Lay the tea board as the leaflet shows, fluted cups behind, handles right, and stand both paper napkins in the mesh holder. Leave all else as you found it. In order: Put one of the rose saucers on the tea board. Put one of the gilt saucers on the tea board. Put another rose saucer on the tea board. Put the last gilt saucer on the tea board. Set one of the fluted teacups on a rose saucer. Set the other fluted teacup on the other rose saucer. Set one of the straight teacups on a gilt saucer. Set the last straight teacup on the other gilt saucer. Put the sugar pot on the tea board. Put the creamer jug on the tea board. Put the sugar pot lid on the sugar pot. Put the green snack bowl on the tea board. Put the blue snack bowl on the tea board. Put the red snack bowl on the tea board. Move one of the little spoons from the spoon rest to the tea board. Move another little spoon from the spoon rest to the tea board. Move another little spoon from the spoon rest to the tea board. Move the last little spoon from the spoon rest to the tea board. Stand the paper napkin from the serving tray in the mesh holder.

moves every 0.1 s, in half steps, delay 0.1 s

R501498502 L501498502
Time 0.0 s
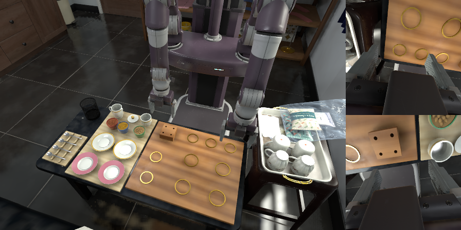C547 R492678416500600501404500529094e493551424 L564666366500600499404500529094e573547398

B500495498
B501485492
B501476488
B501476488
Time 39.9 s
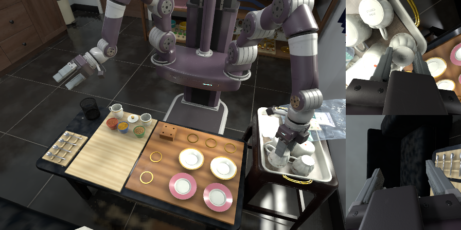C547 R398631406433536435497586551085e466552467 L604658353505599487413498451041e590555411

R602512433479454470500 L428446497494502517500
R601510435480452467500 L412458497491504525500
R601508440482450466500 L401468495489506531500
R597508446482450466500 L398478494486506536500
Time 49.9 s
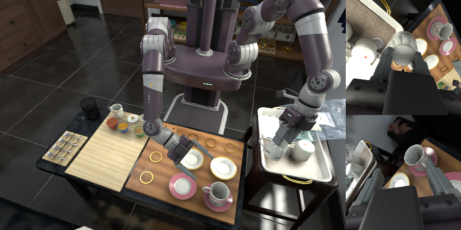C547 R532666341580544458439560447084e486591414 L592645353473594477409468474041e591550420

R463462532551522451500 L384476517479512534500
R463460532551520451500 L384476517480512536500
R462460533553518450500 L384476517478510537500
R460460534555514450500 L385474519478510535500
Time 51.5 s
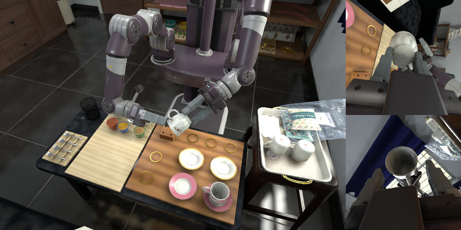C547 R502638366592502462523577559084e463580424 L516631366422546458445417512041e574552433

L501498502
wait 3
R502500499
hold
R501498502
hold
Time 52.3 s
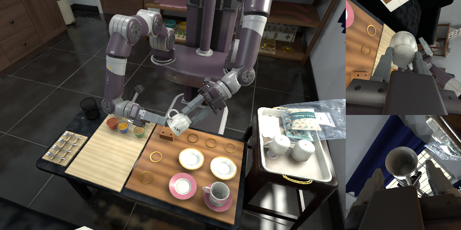C547 R502638366593501462523577559084e463580424 L516631366422546458445417512041e574552433

hold
R513498495501500502500
R524498486503502503500
R529498486
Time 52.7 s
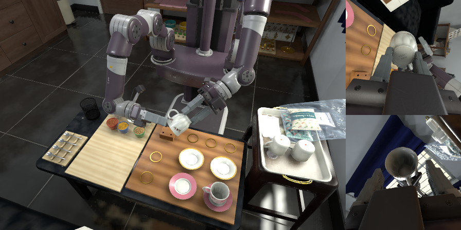C547 R505638365592503462522577560084e464579423 L516631366422546458445417512041e574552433

R528498489
R526498489
R522498491
R514498497
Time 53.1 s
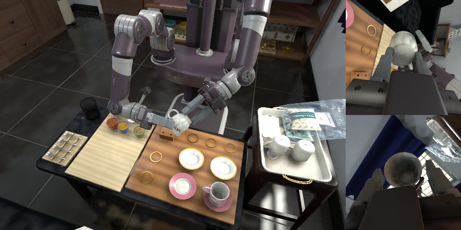C547 R510638362592503461522577560084e468579422 L516631366422546458445417512041e574552433

hold
R501500502
R501500502500500500470
hold
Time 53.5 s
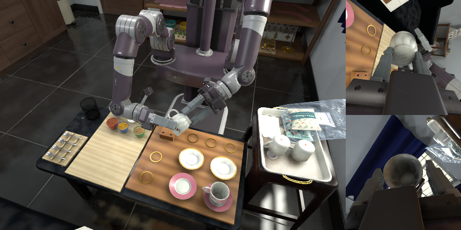C547 R511638362592503461523577560084e468579422 L516631366422546458445417512041e574552433

hold
hold
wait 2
L500498500500500500517
hold
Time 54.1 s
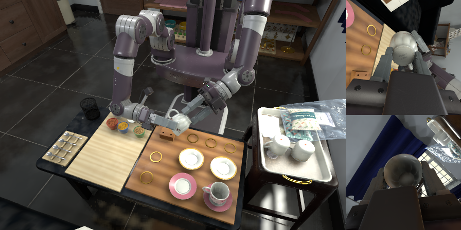C547 R511638362592503461523577560067e468579422 L516631366422546458445417512058e574552433

hold
hold
L511494506
Re501500502 L529490514e511486511
R501504497493500505500 L556496516510494498503
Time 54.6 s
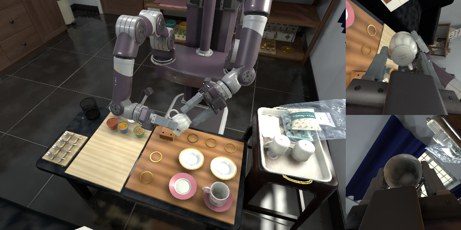C547 R511638362592503461522577560067e468580422 L517631366422546458445417512058e574551434

R504518490484500513500 L583516512526488494500
R506536483472498522500 L600534507541480490503
R507548475456498535500 L608542506550474486500
R507554475445496544500 L610546505553466483503
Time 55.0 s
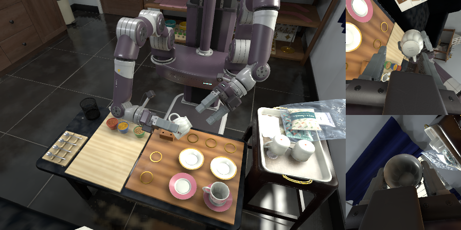C547 R512644359592509462512587548067e469583420 L536635369429558461441420489064e580547434

R507552475442494548500 L606546506554462480500
R506550478442492548500 L604542507554458478500
R506546478442488549500 L602540506551454477500
R505546481442486549500 L600540507548452474505
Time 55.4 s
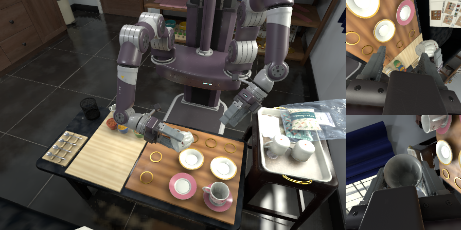C547 R513654354589522460482598512067e471586418 L555643369445578469440438450067e582545432

R505544481444482549500 L600538507545450473500
R505542481445480550500 L603536508540448471503
R503540481447478550500 L604538507537448468500
R503538481449474549500 L609538508532446468503
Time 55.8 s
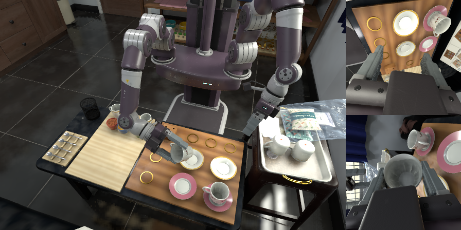C547 R514665349583539460446576464067e475590416 L579652370473595484459473413075e586546424

R503540481449472549500 L614538505529446465500
R505540481451470548500 L611534507521454468500
R504542479452466547500 L599530505514466475500
R505542474457468543500 L581522504508480484500
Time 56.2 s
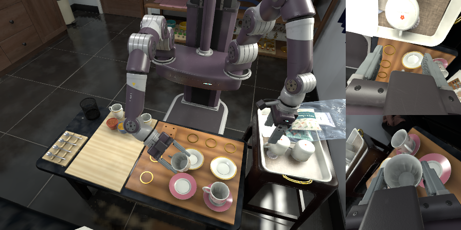C547 R515673345576551460438540433067e477592415 L600659371495600496486495401078e590549417

R509548468464472538500 L559516502503490490500
R508546467475480528500 L536508503
R508534473486490514500 L514502503
R504518483
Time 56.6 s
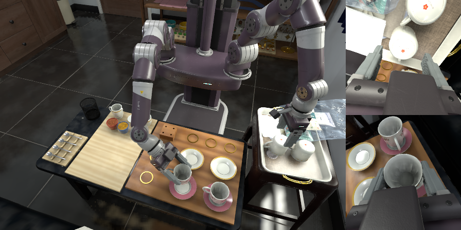C547 R517683338569562461448504414067e481600411 L613663371502600499496499400078e596552413

R501504493498500501500
R500500500
hold
hold
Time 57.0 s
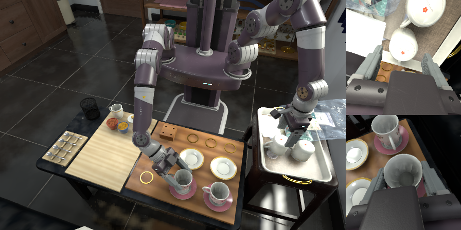C547 R517686336568562461450501414067e482604410 L613663371503600499496499400078e596552414

R499506503498500496500 L500512500502502499500
R499514503496502495500 L497526499
R499518503 L497530499
R499516503 L499526503
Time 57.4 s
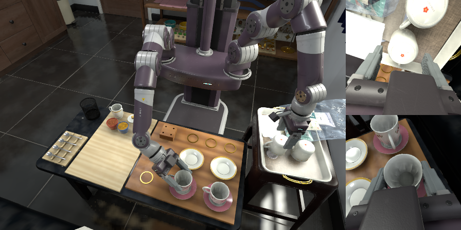C547 R517689336569560459449500414067e481607410 L613668370503600500495500400078e596555410

L499520503
R501500502500500500515 L499518503500500500474
L500512500
L500502500
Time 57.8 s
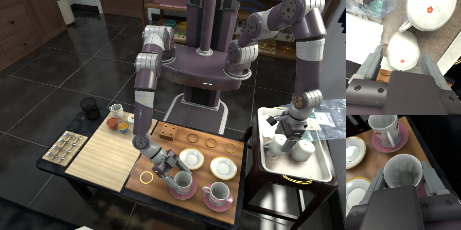C547 R517690336569560459449500414082e482608410 L613672371503600500495501400061e597557408

hold
R497496503 L501496502
R490480506 L501480502
R485460510 L496460502
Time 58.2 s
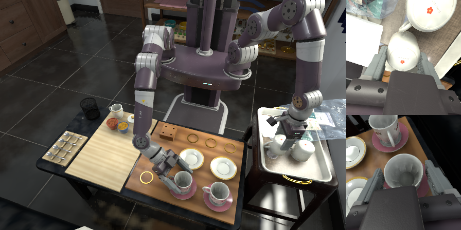C547 R517689337569560459449501414082e481606410 L613671371503600500495500400061e597557409

R482442514504502494500 L485440500496504502500
R484436515510506487500 L471432497494506507500
R492432512524514473500 L448434493492512512500
R500432511537520457500 L429444490487518516500
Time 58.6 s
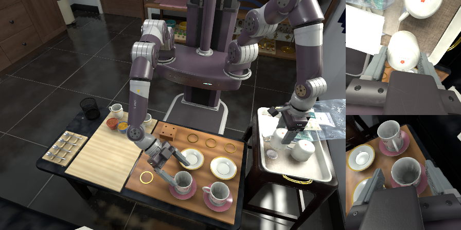C547 R514678339571558460446508416082e479598412 L609659370500600497492497400061e594551415

R504436509544522450500 L419454486481524523500
R504440509548522448504 L414462485475528528500
R504442509551520449500 L410468487471530529500
R506446509551516449500 L410472487466532529500
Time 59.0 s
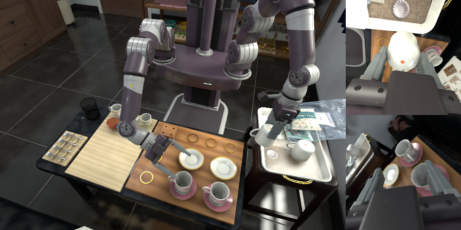C547 R515663341584541463445558440086e475594413 L589650367480596482474477406061e588545425

R506450509552512448497 L410474485465532530500
R504452509555510450500 L410472485462532528500
R503456514556506451500 L408472486459530525500e491502510
R506458515556504451500 L406472486456528524500e491504506
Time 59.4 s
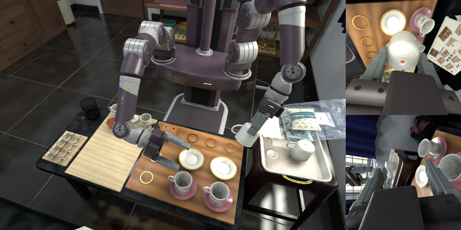C547 R516654343592522468469592474083e473596412 L570645364456583465461447424061e586545429

R505460517558500452500 L406470486455526523500e488508498
R506462519559496454500 L404470487456524520500
R506462526559492454500 L404470487457522517500
R508462531560490456500 L409470488461518516500
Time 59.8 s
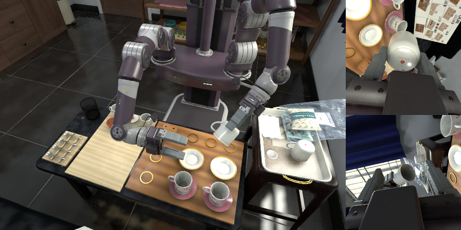C547 R517647346596505474498599510083e472598412 L552640362440565453459425448061e583546429

R510468539555488460500 L418474490469514513500
R512474545547488466500 L431478494478508509500
R511484543532492478500 L447484498487504505500
R510492535515494490500 L463488500
